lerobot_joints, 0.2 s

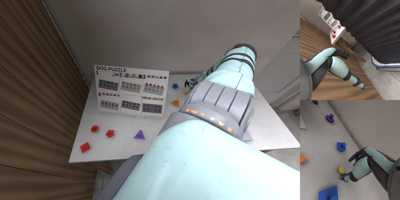R joints -10 87 -61 66 78 17 35, 160 -724 807, 0 0 -100, 81 -59 0, 30, tips 13 10 105, 13 68 105, 5 37 62. L joints -53 16 18 122 94 -81 -64, 67 330 814, 0 0 -100, -62 79 0, 81, tips 13 10 103, 18 -89 104, 3 -90 105. Torso joints 350. Base. Head -55 52. Camera 49 -63 1472, 33 -50 -80, -82 -57 3
{"right_j1.pos": -9.6, "right_j2.pos": 87.1, "right_j3.pos": -61.4, "right_j4.pos": 66.0, "right_j5.pos": 77.6, "right_j6.pos": 16.8, "right_j7.pos": 35.3, "right_grip.pos": 38, "right_thumb_x.pos": 12.7, "right_thumb_y.pos": 9.6, "right_thumb_z.pos": 104.5, "right_index_x.pos": 13.0, "right_index_y.pos": 68.3, "right_index_z.pos": 105.4, "right_middle_x.pos": 5.4, "right_middle_y.pos": 36.9, "right_middle_z.pos": 62.4, "left_j1.pos": -52.9, "left_j2.pos": 15.7, "left_j3.pos": 18.0, "left_j4.pos": 121.5, "left_j5.pos": 93.6, "left_j6.pos": -80.5, "left_j7.pos": -64.1, "left_grip.pos": 100, "left_thumb_x.pos": 12.7, "left_thumb_y.pos": 10.3, "left_thumb_z.pos": 103.3, "left_index_x.pos": 17.8, "left_index_y.pos": -89.0, "left_index_z.pos": 104.3, "left_middle_x.pos": 3.4, "left_middle_y.pos": -89.5, "left_middle_z.pos": 105.2, "t1.pos": 349.6, "forward.pos": 0.0, "left.pos": 0.0, "turn_left.pos": 0.0, "pan.pos": -54.9, "tilt.pos": 52.1}

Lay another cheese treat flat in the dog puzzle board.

{"right_j1.pos": -6.7, "right_j2.pos": 83.2, "right_j3.pos": -64.2, "right_j4.pos": 60.6, "right_j5.pos": 72.1, "right_j6.pos": 17.6, "right_j7.pos": 39.9, "right_grip.pos": 24, "right_thumb_x.pos": 12.7, "right_thumb_y.pos": 19.6, "right_thumb_z.pos": 104.5, "right_index_x.pos": 13.0, "right_index_y.pos": 59.8, "right_index_z.pos": 105.4, "right_middle_x.pos": 5.4, "right_middle_y.pos": 36.5, "right_middle_z.pos": 62.3, "left_j1.pos": -52.9, "left_j2.pos": 15.6, "left_j3.pos": 18.0, "left_j4.pos": 121.6, "left_j5.pos": 93.5, "left_j6.pos": -80.5, "left_j7.pos": -64.0, "left_grip.pos": 100, "left_thumb_x.pos": 12.7, "left_thumb_y.pos": 10.3, "left_thumb_z.pos": 103.3, "left_index_x.pos": 17.8, "left_index_y.pos": -89.0, "left_index_z.pos": 104.3, "left_middle_x.pos": 3.4, "left_middle_y.pos": -89.5, "left_middle_z.pos": 105.2, "t1.pos": 349.5, "forward.pos": 0.1, "left.pos": 0.0, "turn_left.pos": 0.0, "pan.pos": -54.9, "tilt.pos": 52.0}
